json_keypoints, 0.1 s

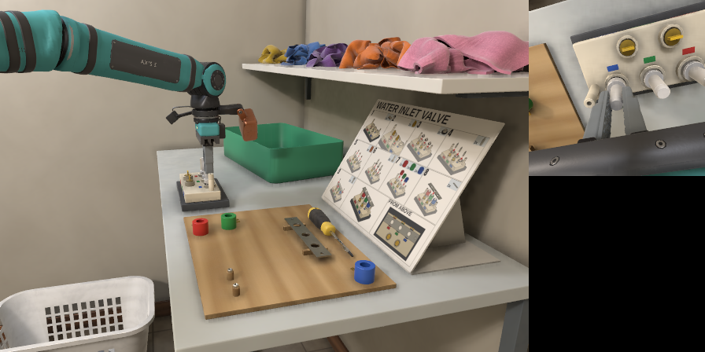R 778 254 98, 0 0 -100, 32 95 0, 15. Camera 323 -680 376, 54 80 -28, 83 -56 -1
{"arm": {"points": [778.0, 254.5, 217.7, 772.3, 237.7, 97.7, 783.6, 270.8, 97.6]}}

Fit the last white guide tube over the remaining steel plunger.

{"arm": {"points": [777.4, 253.8, 215.1, 774.2, 244.2, 95.1, 780.7, 263.1, 95.1]}}
